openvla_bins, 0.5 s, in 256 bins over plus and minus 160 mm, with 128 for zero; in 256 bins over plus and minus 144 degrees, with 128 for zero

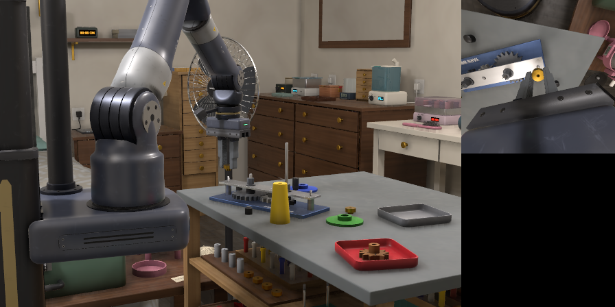R -6 27 1739, 1 99 16, -78 -9 61, 23. Base. Camera 389, -1 -99 -16

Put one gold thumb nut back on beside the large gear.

128 133 129 128 128 128 0 128 128 128
